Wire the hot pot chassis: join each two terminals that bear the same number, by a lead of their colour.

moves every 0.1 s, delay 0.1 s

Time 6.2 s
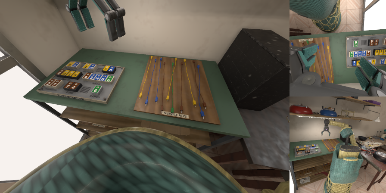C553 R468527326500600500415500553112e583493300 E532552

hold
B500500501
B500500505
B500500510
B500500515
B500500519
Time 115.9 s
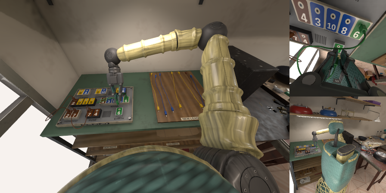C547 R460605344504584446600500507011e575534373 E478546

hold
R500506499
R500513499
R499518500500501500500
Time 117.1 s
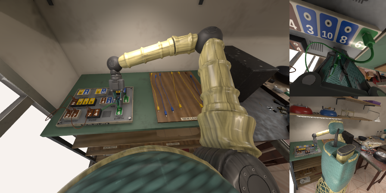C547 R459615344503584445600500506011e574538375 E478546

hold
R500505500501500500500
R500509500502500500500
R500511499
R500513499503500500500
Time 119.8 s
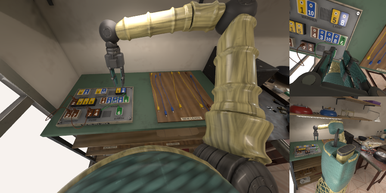C547 R467582361502599489600499504026e585513360 E478546

R537495546522503500500
R538496546522503500500
R538497546523504500500
R538500545522504500500
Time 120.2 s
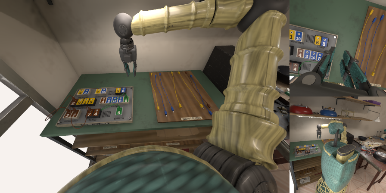C547 R481579379501598518600499498026e597512355 E478546

R538505545521503499500e532512490
R536512544519503498500
R535518544518503498500
R534521543518503498500
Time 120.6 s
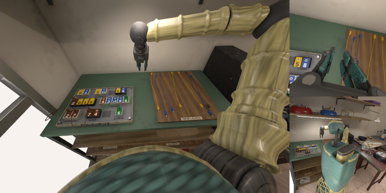C547 R497582398504589546600499493026e611516349 E478546

R535523542517503498500
R535525541517503498500
R534526540517503498500e520527500
R532528538517502498500
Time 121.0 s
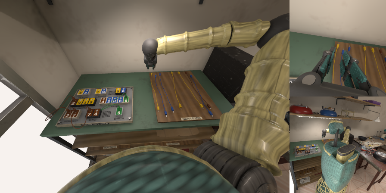C547 R513592417509574567599499488026e620524348 E478546

R526533531516502498500
R518539520516502498500
R510538510514502498500
R503531502509501498500
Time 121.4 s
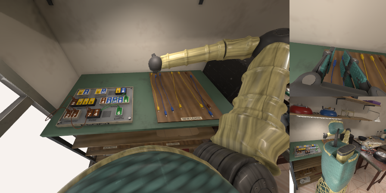C547 R523606429513556582599500484026e625535349 E478546

R500521498505501499500
hold
hold
hold
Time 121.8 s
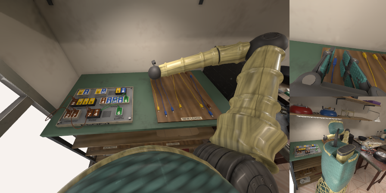C547 R523613429514550585599500483026e623539353 E478546

hold
R500508504500500500496
R501516508
R502520509
R502518508
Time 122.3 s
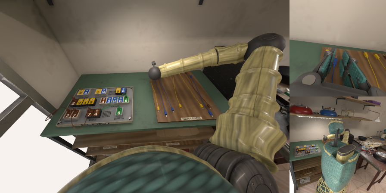C547 R524617431515550585599500483022e622541354 E478546

R501512506
R501507503
R500503501
hold
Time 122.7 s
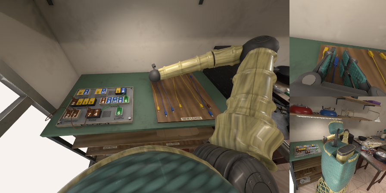C547 R525623434515550585599500483022e621543355 E478546

hold
R500501500500500500478
hold
hold
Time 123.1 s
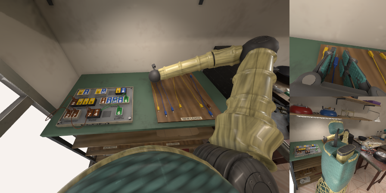C547 R525623434515550585599500483018e621543356 E478546

hold
R499496499
R499487498
R498472497
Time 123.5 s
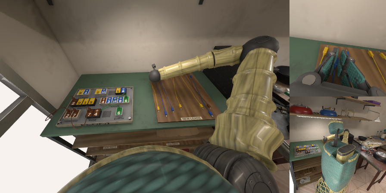C547 R525622434515550585599500483011e621543355 E478546

R496456495501500500500
R493446495502498500500
R488443498504496500500
R484442501506495500500
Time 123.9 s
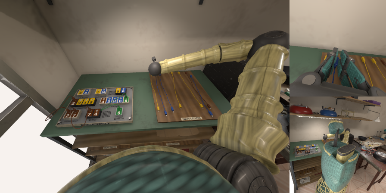C547 R523605432513549586599501485011e624537351 E478546

R481443503508494500500
R480443503508494500500
R480444503508494499500
R480444504509493499500
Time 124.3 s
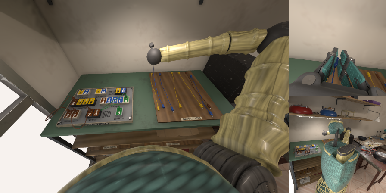C547 R515580433506540592600502493011e624528347 E478546

R480444504509494500500
R478446504509494500500
R474449504508495499500
R466458505507496499500
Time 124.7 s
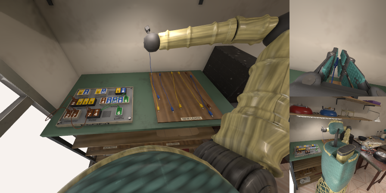C547 R506555435497528596600501503011e621520345 E478546

R455470505
R446480507502499500500
R441485507
R445493505498500500500
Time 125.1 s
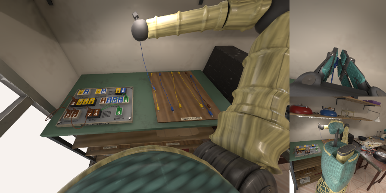C547 R488541438494522597600500506011e605510349 E478546

R455504501493500500500
R470519498486499499500
R486535495479499499500
R496545492474500498500e495511509
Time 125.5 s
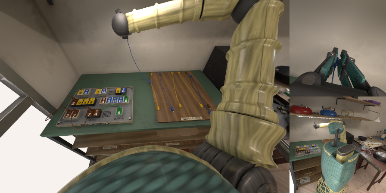C547 R468543439494532594600500506011e586504355 E478546

R500549490472500498500
R501546484471500498500
R502537475471500498500
R502528464472500498500
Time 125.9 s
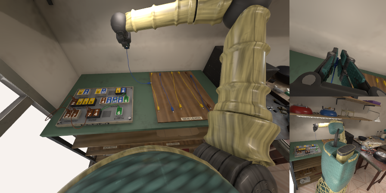C547 R467565433496572570600500507011e584510359 E478546

R503521456473500498500
R503520452473500498500
R503520451472500498500
R504521451472500498500e501515508
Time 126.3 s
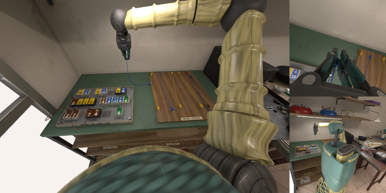C547 R468574416497591540600500507011e585512360 E478546

R504521451473500498500e501518510
R504522451474500497500e500518510
R503522450474500497500
R503523450474500498500
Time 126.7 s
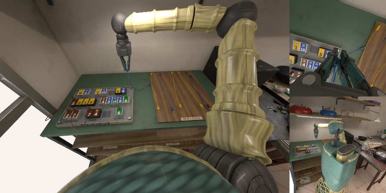C547 R469584394500600501600500507011e585519364 E478546

R503523451476501498500
R498523457478501498500
R490522467482500499500
R481522478486500499500
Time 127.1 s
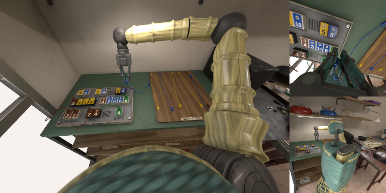C547 R470594373502594466600500507011e585527368 E478546

R474521488491500499500e473517514
R475516495495500499500
R482511498497500500500
R490505499
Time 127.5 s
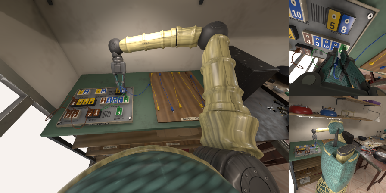C547 R460602367504587452600499507011e575534373 E478546

R497502499
hold
R500500500
R500500500499500500500
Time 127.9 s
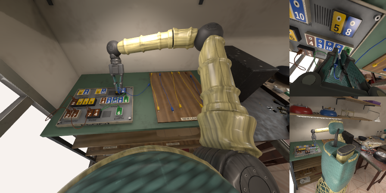C547 R457604367503587451600500507011e572535374 E478546

hold
hold
R496493498501500500500
R492485497503500500500
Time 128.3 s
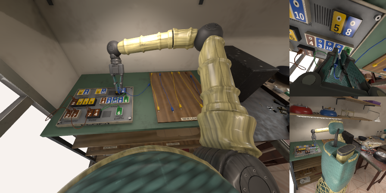C547 R458604367503586450600500507011e572535374 E478546

R486477494504500500500
R482473492504501500500
R480477492504500500500
R483486493503500500500
